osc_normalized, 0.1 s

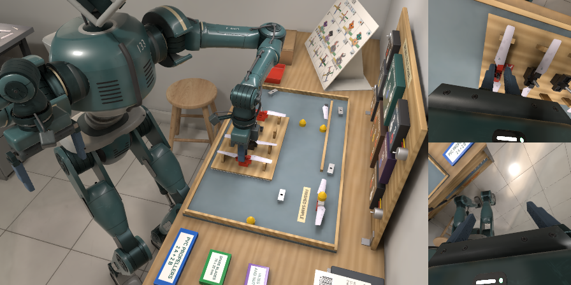R 280 -302 1059, 0 0 -100, 4 -100 0, 110. L 380 182 829, -1 0 -100, -44 90 1, 20. Base. Camera 910 -468 1589, -54 54 -65, 73 69 -3

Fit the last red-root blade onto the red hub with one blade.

[0.000, 0.000, 0.000, 0.000, 0.000, 0.000, -1.00, 0.000, -0.001, 0.014, 0.000, 0.000, 0.000, 0.52, 0.000, 0.000, 0.000]
